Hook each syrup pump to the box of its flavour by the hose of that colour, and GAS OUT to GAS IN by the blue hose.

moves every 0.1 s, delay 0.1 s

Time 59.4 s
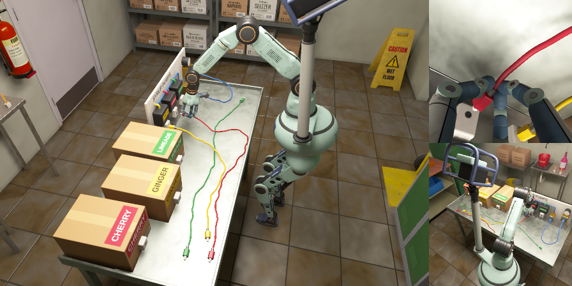C543 R468772594489599496487494401003t500483646i502503646m492504642e538650593

Ri474484477
hold
R498500501
R494500502500499500500
R491500503
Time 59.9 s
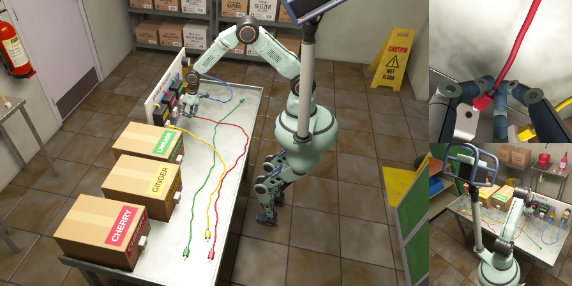C543 R467772594488599496487494401003t500483646i502503646m492504642e538651593

R490499503
R491500503
R492500502
R492500502
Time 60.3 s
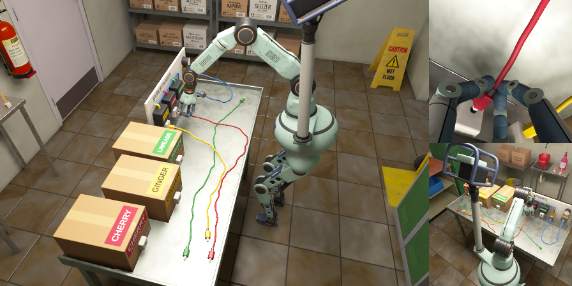C543 R463772595489599496487494401003t500483646i502503646m492504642e536653593

R492500502
R492500502t500522488i473483476m519490487
R490499503500500500500t500525485i470481471m522488483
R490500503t500528483i468480467m524486480
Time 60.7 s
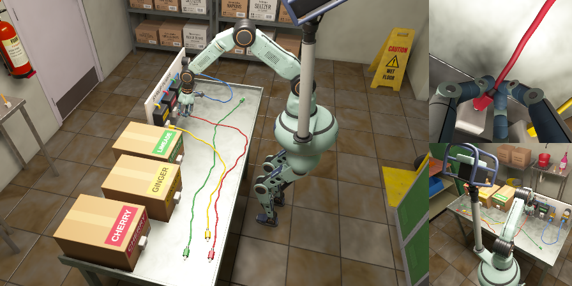C543 R461771596489599496487494401003t500483646i502503646m493504642e534655594

R490499503t500529481i466479464m526485477
R490499503
hold
Rm525485478
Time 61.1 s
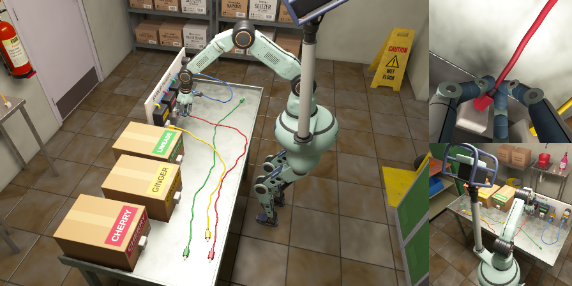C543 R460772596490599495487494401003t500484646i502503646m493504642e534656594

hold
hold
R497500501
R500500500
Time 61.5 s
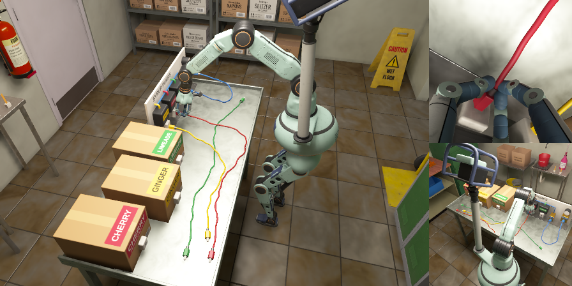C543 R459771597490599495487494401003t500484646i502503646m493504642e534656594

R501500500
R501500500
R501500500
Rt500524486i471482472m521488484
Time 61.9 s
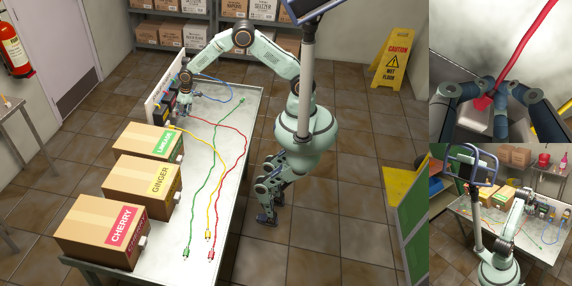C543 R459771596489599496487494401003t500483646i502503646m493504642e534655594

Rt500521488i474484477m517490488
Rt500524486i471482473m520488484
Rt500525485i470481471m522488483
R500500500t500517490i481487482m514492490
R499500500t500502497i503500495m497502500
Rt500491500i520510500m485508504
Rt500489501i523511501m485509505
Rt500490502i522510502m486507504
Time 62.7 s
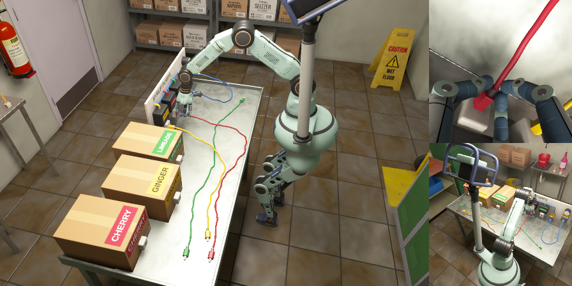C543 R459771596489599496487494401025t500476646i516510646m485510644e534655594

Rt500496501i509505501m489505503
Ri502501500m496502500
Rt500501500m499500500
Rm501499500
Ri499499500
R501499500t500502500i497499500m502499500
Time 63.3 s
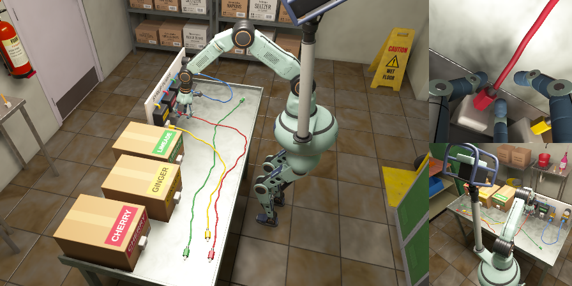C543 R459771596489599496487494401039t500473647i524514646m476514647e534655594

R502496500t500505499i495497499m505497498
R504492499t500501500i498499501m502499500
R508485498500504500500
R512480498500509500500
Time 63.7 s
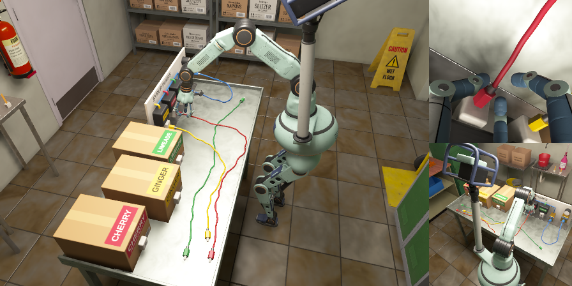C543 R461768596489599496485494401034t500475647i522512647m479512646e536652593

R518477500500514500500
R523477503500517500500
R527482507500518500500
R530488511500519499500
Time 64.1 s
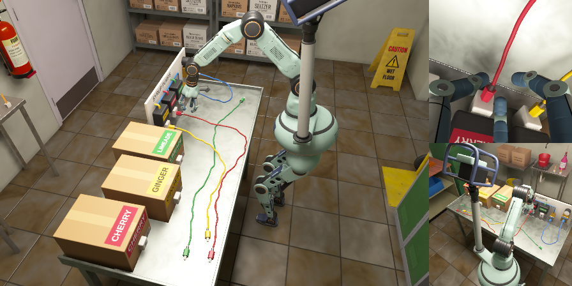C543 R471759597487599499462494408035t500474647i522513647m478513647e546642593

R531493515500519499500
R531496516500518500500
R531498516500518499500
R531499517500518499500
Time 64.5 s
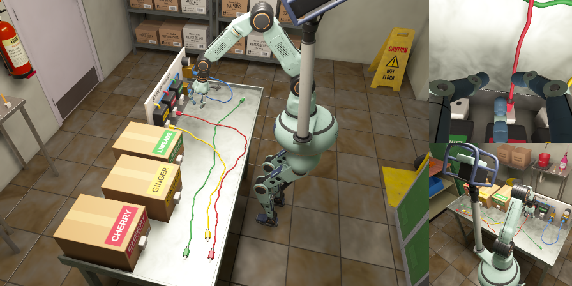C543 R484756604488599502438494422035t500474647i522513647m478513647e555635595

R530501518500518499500
R529501518500518500500
R530502518500518500500
R531502518500518499500
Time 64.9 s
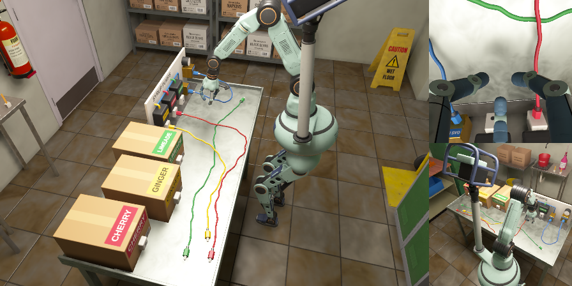C543 R498757612488599505419494441035t500474647i522513647m478513647e562631597

R530502519500519499500
R529503518500518500500
R529504518501518500500
R530504518501518499500
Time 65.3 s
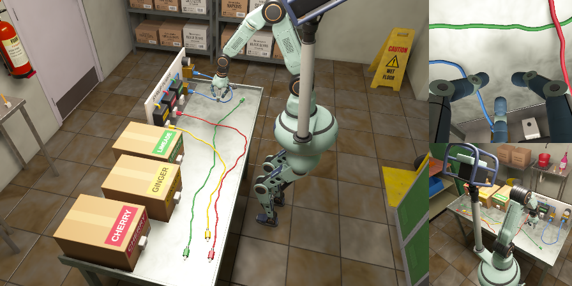C543 R511758620490599508406494466035t500474647i522513647m478513647e568628598

R529504518500518499500
R529504519500518500500
R529504519500518500500
R529506518500518499500
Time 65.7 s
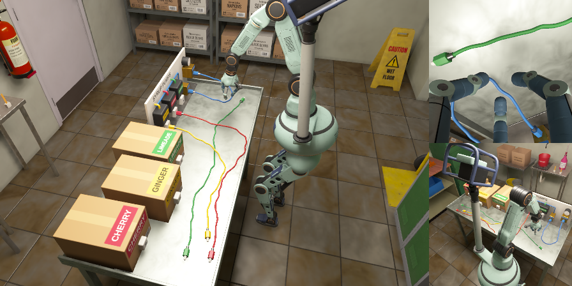C543 R524760628493599510400494493035t500474647i522513647m478513647e572626600

R529507518500518499500
R529509518500518500500
R527512517501518500500
R525516515501518499500
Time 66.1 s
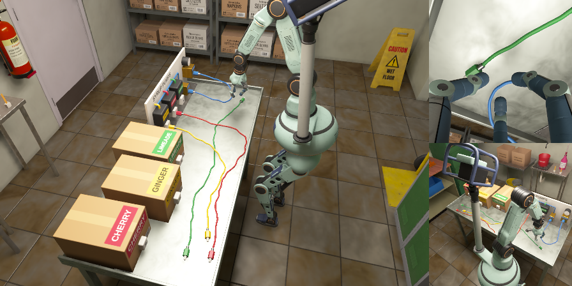C543 R536764635496599511402494521035t500474647i522513647m478513647e574626604

R516521510500518499500
R508523505500518500500
R503520502500515500500
R501514500500511500500
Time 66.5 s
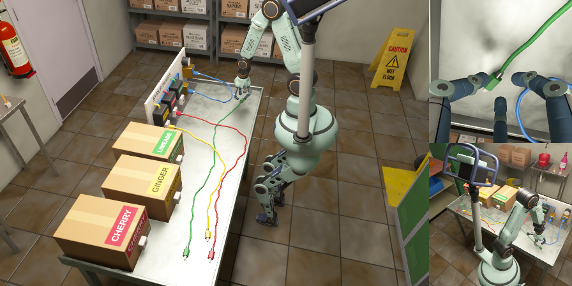C543 R541773638499599512411494544035t500474647i522513647m478513647e568631610

R500507500
hold
R500500500
hold
R499501500
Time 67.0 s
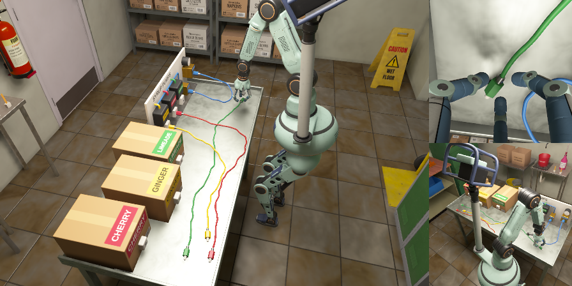C543 R541775638500599512413494549035t500474647i522513647m478513647e566632611

R495506503500498499500
R492512505501496499500
R494514504501496499500
R498513502
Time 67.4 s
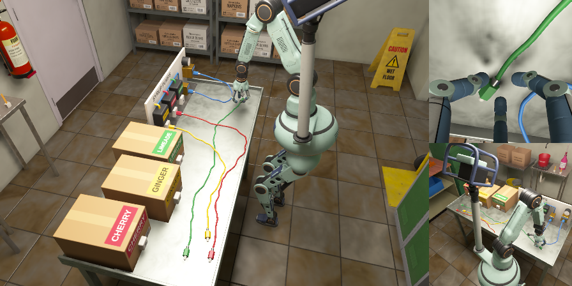C543 R539779640501599513411495545035t500474647i522513647m478513647e562635613

R500509500
R500505500
R500503500
hold
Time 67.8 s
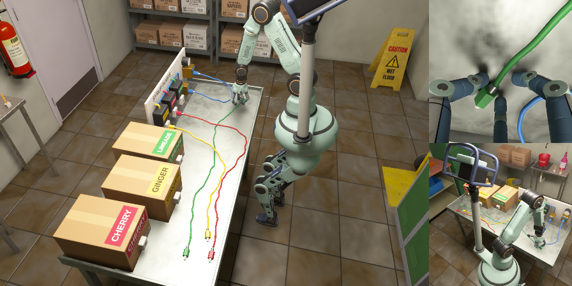C543 R539782640501599513411495545034t500474647i522512647m478513647e559637615

Ri501500500
Rt500505500i495497500m505497500
hold
Rt500505500m505497500
Rt500505500i495497500m505497500
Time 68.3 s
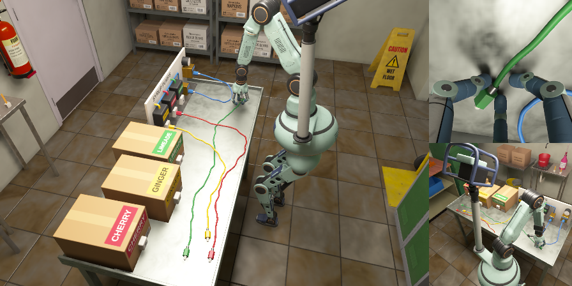C543 R539782640501599513411495545025t500479647i517510647m483510647e559637615

Rt500505500i495497500m505497500
Rt500500499i495497500m500500499
Ri495497500
Ri495497500
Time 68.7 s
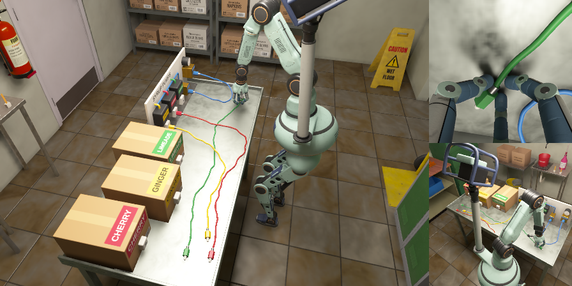C543 R539782640501599513411495545019t500480646i512507647m483510647e559637615

Ri495497500
Ri495497499
Rt500499500
Rt500511496i486492491m514491493
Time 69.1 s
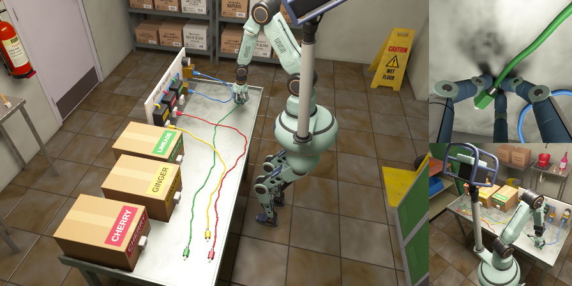C543 R539782640501599513411495545016t500479646i507504647m483510646e559638615

Rt500522489i474485478m527484482
Rt500529482i468481467m534480472
Rt500525485i472482473m525485480
Rt500519490i478486481m517490488
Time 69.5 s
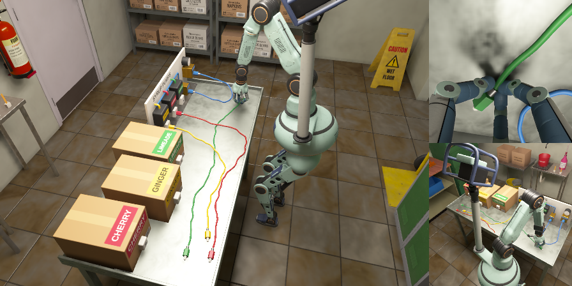C543 R539782640501599513411495545003t500484645i503503644m493505642e559638615

hold
hold
R500495500
R500489500
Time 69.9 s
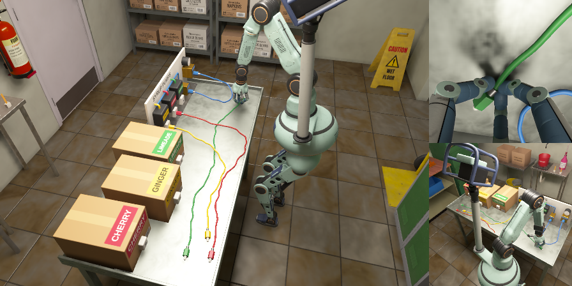C543 R539781640501599513411495544004t500483645i503503645m492505642e560637614

R500484499499496500500
R500480499499491500500
R497477499500486500500
R494477498500483500500
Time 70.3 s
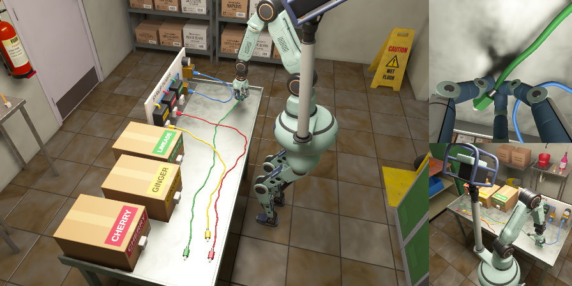C543 R538773640499599512406495533004t500483645i503503645m492505642e567631610

R488481496500482500500
R483485494500482500500
R479490492500482500500
R478494491500482501500
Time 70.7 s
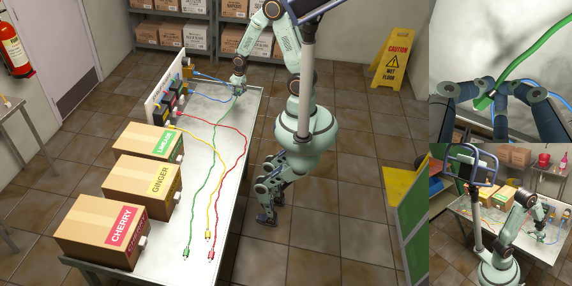C543 R532766637496599512400495507004t500483645i503503645m492505642e570629606

R477496491500482501500
R477498491500482500500
R476500491500482500500
R476501490500482501500
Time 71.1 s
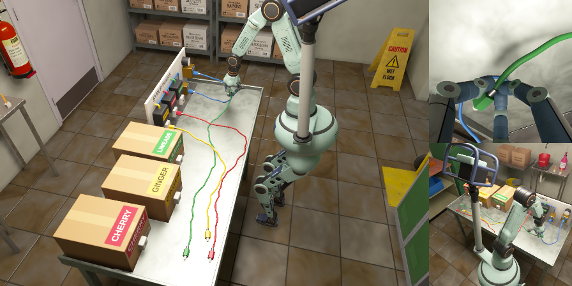C543 R521765633492599510402495479004t500483645i503503645m492505642e567630604

R477501490500482501500
R477501491500482500500
R477502491500482500500
R477502492500483501500
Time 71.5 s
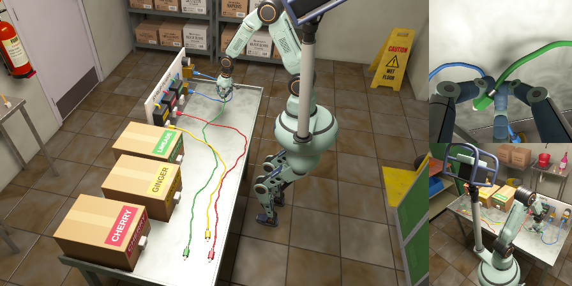C543 R511766629490599508412495453004t500483645i503503645m492505642e562632604

R477502492500483501500
R477502492500482500500
R476503491500482500500
R476503492500482501500
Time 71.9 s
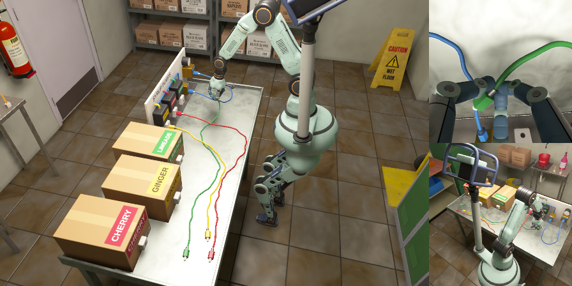C543 R501767626488599505427494432004t500483645i503503645m492505642e557636604

R476503492500482501500
R476502493500482501500
R476503494500482500500
R476504496500482500500
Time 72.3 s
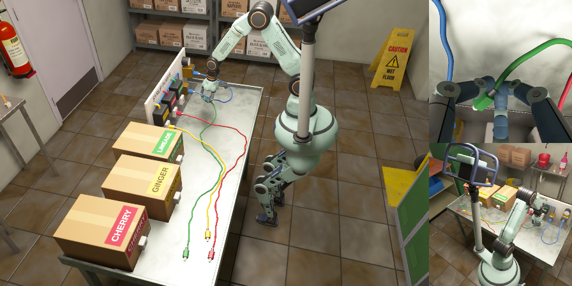C543 R490768622487599501449494414004t500483645i503503645m492505642e551640604

R476505498500482501500
R476505500500482501500
R478505502500482500500
R481505503500483500500
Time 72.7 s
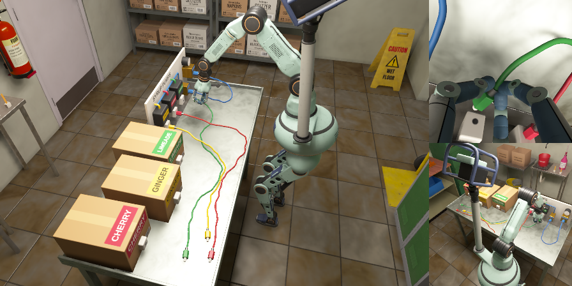C543 R480770622487599497474494404004t500483645i503503645m492505642e545646605

R487504503500486501500
R492503502500490501500
R496501501
R498500501
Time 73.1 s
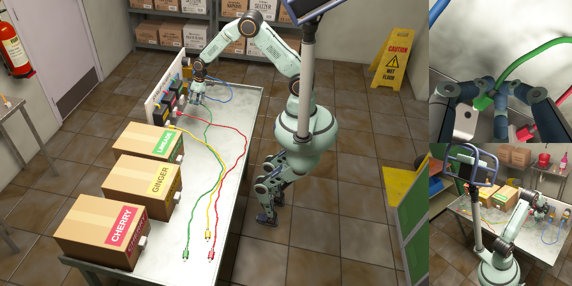C543 R476772623487599495489494401004t500483645i503503645m492505642e542649607

hold
hold
R496500501500499499500
R491500503
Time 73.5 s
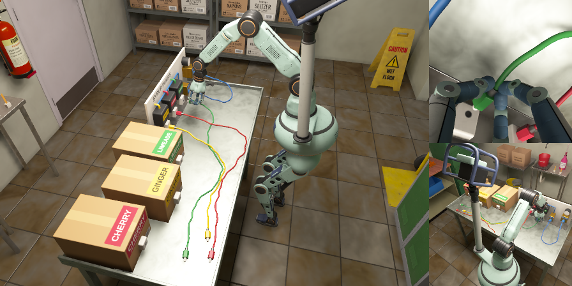C543 R475772623487599495490494401004t500483645i503503645m492505642e542649607

R490500503500499499500
R491500503
R492499502
R492500502
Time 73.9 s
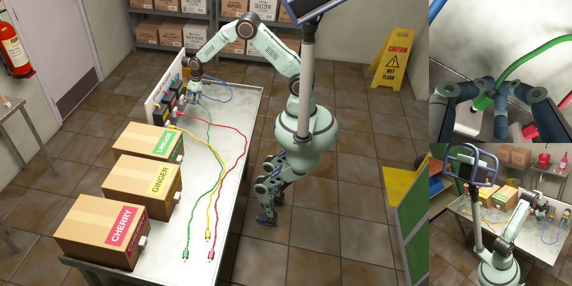C543 R471772625488599495491494401004t500483645i503503645m492505642e540652607

R492500502
R493500502
R491499502t500520489i477485479m518489486
R489500503t500523487i474483476m521487483
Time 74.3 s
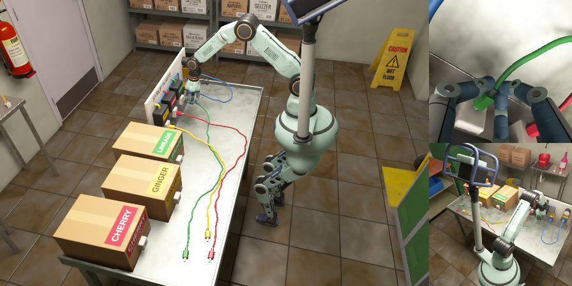C543 R468772625488599495490494401004t500483645i503503645m493505642e538654608

R491500502t500525485i471482472m524485480
R491499503t500526483i470481469m525485478
hold
Rt500526484
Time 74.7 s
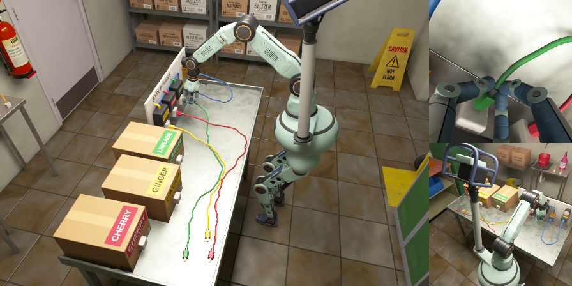C543 R467772626489599495490494401003t500484645i503504645m493505642e537655608

hold
hold
R490499503
R488499503
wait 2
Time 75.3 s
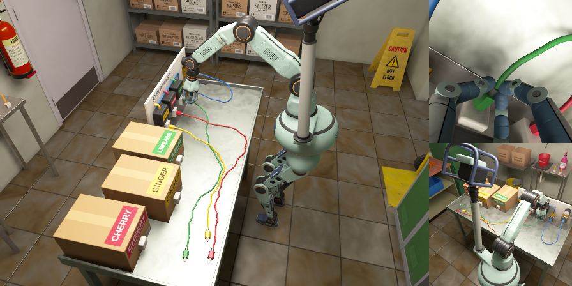C543 R466772626489599495490494401003t500484645i503504645m494505642e537656608

hold
R496499501
R500499500
R501499500
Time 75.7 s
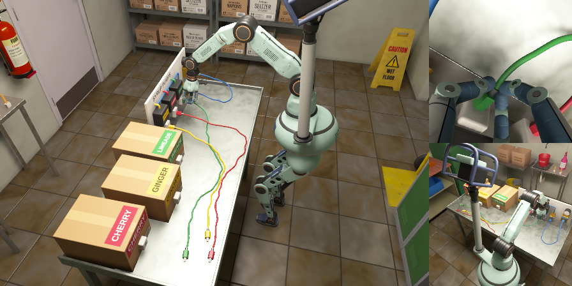C543 R466772626489599495490494401003t500484645i503503644m493505642e537655608

R501499500
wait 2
R501499500
R502499500
hold
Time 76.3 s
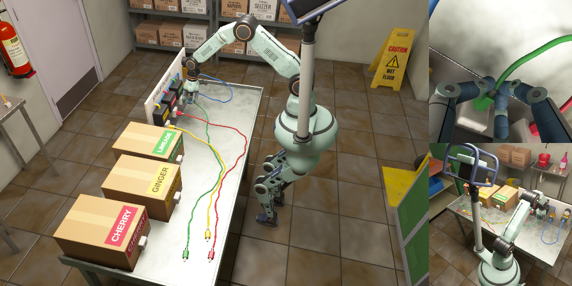C543 R467772626488599495491494401003t500484645i503503644m493505642e538654608

hold
R500499500t500523486i474483474m522486482
R499499500t500510494i490493490m508494494
Rt500495500i512505500m490505502
Rt500489502i521510502m484508504
Rt500488503i523510503
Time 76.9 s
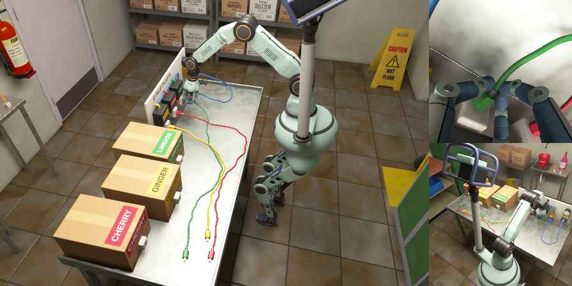C543 R466772626488599495490494401011t500481645i506506643m490507642e538655608

R500500501t500493502m486506505
Ri505503501m493503502
Rm498501500
Rt500501500i498499500
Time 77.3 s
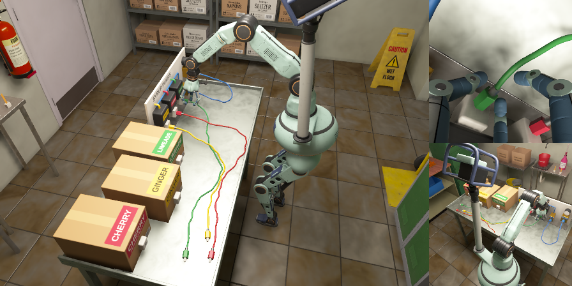C543 R466772626488599495490494401040t500472647i525514647m476514647e538655608

hold
Rt500502499i499500500
R502497499t500505498i495497498m505497498
R504492499500499500500t500502500i499499500m502499500
R507487498500496500500t500504499i495497498m504498499
R510482498500491500500t500508497i490494496m509495497
